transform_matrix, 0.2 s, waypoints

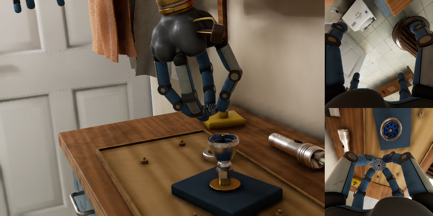R 737 -163 150, 24 5 -97, -84 52 -18, 38, tips 0 -29 179, 28 0 178, 0 28 179, -29 0 179. L 382 452 349, 7 -4 -100, 27 -96 5, 195, tips 0 110 179, 110 0 179, 0 -110 179, -110 0 179. Camera 519 -906 355, 18 95 -26, 98 -20 -7
right matrix: -0.490 -0.837 0.243 0.737 -0.856 0.515 0.050 -0.163 -0.167 -0.184 -0.969 0.150; gripper: 0.038; thumb: 0.000 -0.029 0.179; index: 0.028 0.000 0.178; middle: 0.000 0.028 0.179; ring: -0.029 0.000 0.179
left matrix: 0.961 0.270 0.067 0.382 0.272 -0.962 -0.036 0.452 0.054 0.053 -0.997 0.349; gripper: 0.195; thumb: 0.000 0.110 0.179; index: 0.110 0.000 0.179; middle: 0.000 -0.110 0.179; ring: -0.110 0.000 0.179

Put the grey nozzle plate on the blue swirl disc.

right matrix: -0.514 -0.851 0.110 0.738 -0.854 0.519 0.024 -0.204 -0.078 -0.082 -0.994 0.155; gripper: 0.022; thumb: 0.000 -0.021 0.176; index: 0.019 0.000 0.174; middle: 0.000 0.017 0.175; ring: -0.018 0.000 0.175
left matrix: 0.961 0.270 0.067 0.382 0.272 -0.962 -0.036 0.453 0.055 0.053 -0.997 0.348
